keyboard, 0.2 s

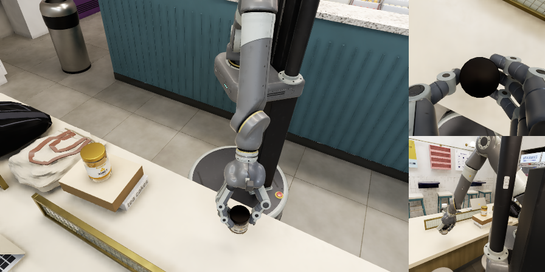R 121 716 436, -4 88 -47, -100 0 9, 50, tips 0 -35 175, 30 28 177, 0 39 178, -30 28 177. Camera 1574, 2 68 73, 100 -2 0

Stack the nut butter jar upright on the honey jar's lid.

> a15 r7 w6 e1 x15
